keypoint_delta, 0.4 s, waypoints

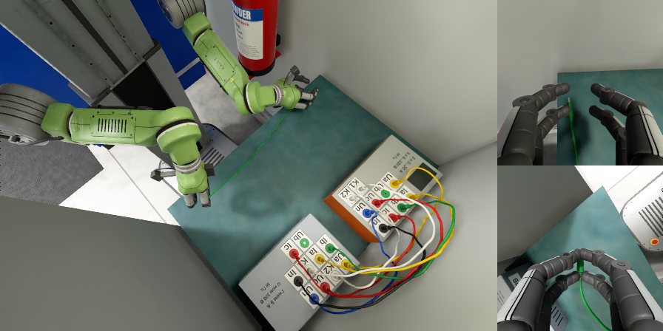R -168 633 108, -3 93 -36, -17 35 92, 0, tips 18 -3 145, 18 5 146, -18 8 145, -18 -8 145. L 155 679 471, 73 52 44, 55 -7 -83, 28, tips 18 22 146, 18 -22 147, -18 -22 147, -18 22 147. Base. Camera 746, -6 95 30, 100 6 0

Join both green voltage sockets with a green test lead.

R500500500t501536470i500452452m500452457r500548457 L491518505505491505501485514t500499500i500500500m500500500r500500500
